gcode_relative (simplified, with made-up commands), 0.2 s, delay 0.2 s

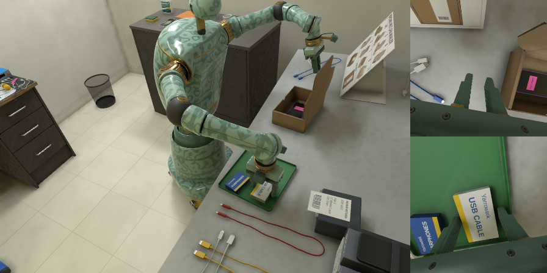R 597 -463 23, -1 1 -100, 99 -12 -1, 65. L 612 213 129, 26 -4 -97, -15 -99 0, 22. Base. Camera 782 -1042 814, -42 62 -66, 87 48 -11

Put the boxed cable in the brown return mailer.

T1 G91 G1 X-0.9 Y0.1 Z-0.1 A0.3 B-0.3 C0.0 S47.5
